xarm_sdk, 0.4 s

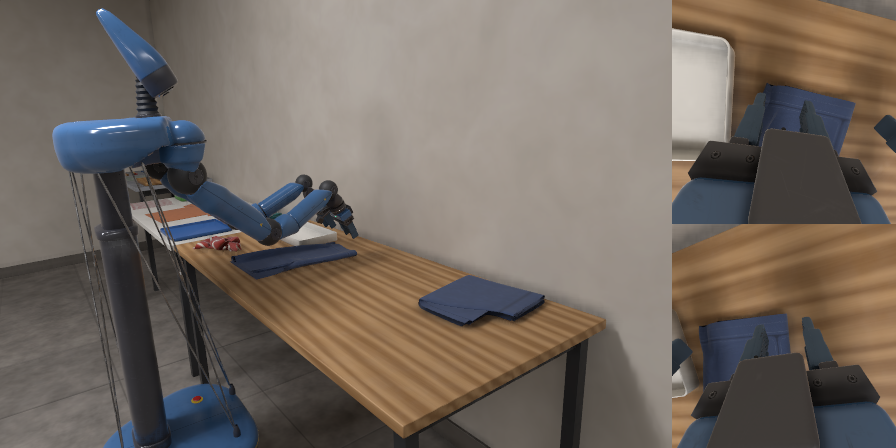R 746 -58 112, 47 7 -88, -1 -100 -9, 46. L 749 124 114, 47 -8 -88, -1 -100 8, 47. Base. Camera -247 -1666 628, 48 84 -24, 86 -51 -5
right.set_servo_cartesian([746.4, -58.2, 112.5, -174.4, -27.9, -3.3])
right.set_gripper_position(420)
left.set_servo_cartesian([748.5, 124.0, 114.1, 174.7, -27.9, 2.1])
left.set_gripper_position(425)
base.move(0.0, 0.0, 0.0)

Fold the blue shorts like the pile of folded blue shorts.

right.set_servo_cartesian([751.7, -55.9, 103.6, -174.1, -27.8, -3.2])
right.set_gripper_position(383)
left.set_servo_cartesian([754.2, 125.5, 105.2, 174.7, -27.9, 2.1])
left.set_gripper_position(561)
